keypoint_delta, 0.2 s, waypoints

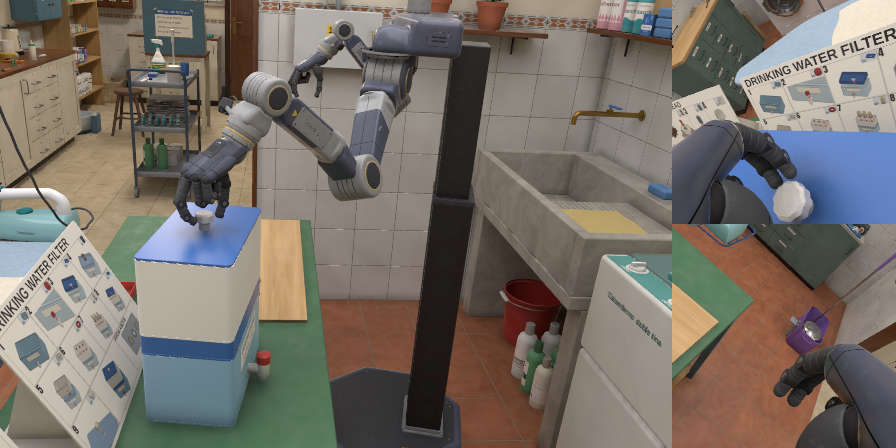R -79 340 2027, 0 100 0, -98 0 -18, 53, tips 15 13 124, 24 81 126, 7 81 125, -10 40 66, -21 39 59. L -210 388 996, 0 100 1, 80 0 60, 39, tips 15 -20 124, 24 -74 126, 6 -74 125, -10 -40 61, -21 -40 55. Base. Camera 740, 2 37 93, 100 -6 0

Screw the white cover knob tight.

R499500499496500500505501503t500500500i501500500m500500500r500500500l500500500 L499499501455501518543501479t500500500i500500500m500499500r500500502l500501504 B500499500
